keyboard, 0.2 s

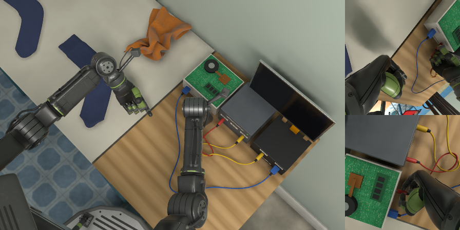R 96 1265 524, -17 65 74, 46 72 -53, 0, tips 15 35 107, 19 54 109, 6 45 62, -10 43 55, -22 42 50. L -74 1204 465, 61 25 -75, -1 -95 -32, 0, tips 21 -44 80, 17 -48 125, 6 -44 74, -10 -40 66, -22 -39 59. Base. Camera 1294, 0 93 36, 100 0 0

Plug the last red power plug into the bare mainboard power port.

R> d3 r1 w2
